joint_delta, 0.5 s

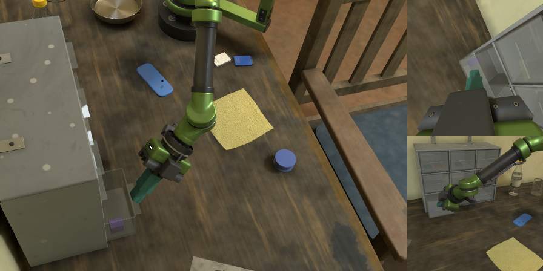R joints -32 50 -4 79 -78 42 34, 602 197 84, 71 -26 -65, 33 -70 64, 0. Camera 1041 468 1061, -54 -18 -82, -45 89 10

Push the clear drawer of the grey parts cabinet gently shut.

R558529500448514462459501
